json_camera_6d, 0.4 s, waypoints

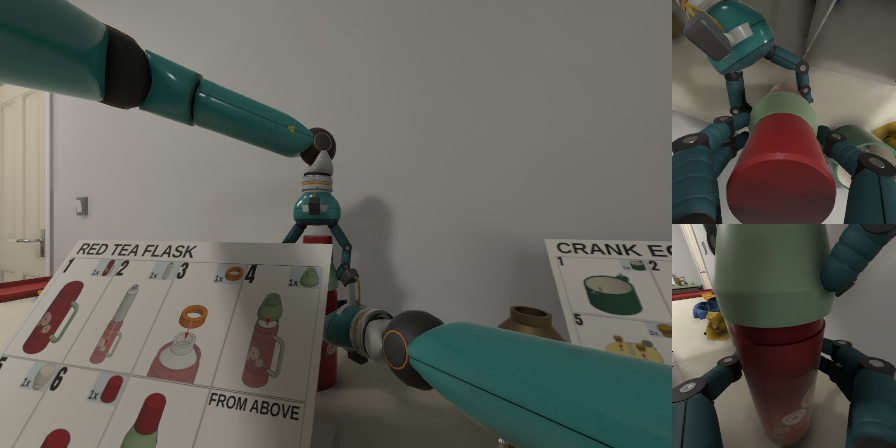R -32 174 431, -50 20 84, 86 -1 52, 70, tips 0 -47 145, 12 40 146, -12 40 146. L -36 88 431, 0 100 -1, -100 0 3, 69, tips 0 43 145, 12 -43 147, -12 -43 146. Base. Head 41 0. Camera 291, 0 -100 0
{"right": {"position": [-0.032, 0.174, 0.431], "rotation": [-0.112, -0.980, 0.163, 0.857, -0.012, 0.515], "gripper": 0.070, "thumb": [0.000, -0.047, 0.145], "index": [0.012, 0.040, 0.146], "middle": [-0.012, 0.040, 0.146]}, "left": {"position": [-0.036, 0.088, 0.431], "rotation": [-0.028, -0.012, -1.000, -1.000, -0.002, 0.028], "gripper": 0.069, "thumb": [0.000, 0.043, 0.145], "index": [0.012, -0.043, 0.147], "middle": [-0.012, -0.043, 0.146]}, "base": [0.000, 0.000, 0.000], "head": [0.715, 0.002]}

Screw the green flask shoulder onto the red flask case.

{"right": {"position": [-0.032, 0.176, 0.431], "rotation": [-0.114, -0.980, 0.166, 0.857, -0.012, 0.516], "gripper": 0.055, "thumb": [0.000, -0.015, 0.140], "index": [0.012, 0.015, 0.140], "middle": [-0.012, 0.015, 0.140]}, "left": {"position": [-0.036, 0.094, 0.432], "rotation": [-0.282, -0.010, -0.959, -0.959, 0.004, 0.282], "gripper": 0.054, "thumb": [0.000, 0.013, 0.139], "index": [0.012, -0.019, 0.143], "middle": [-0.012, -0.018, 0.142]}, "base": [0.000, 0.000, 0.000], "head": [0.715, 0.000]}
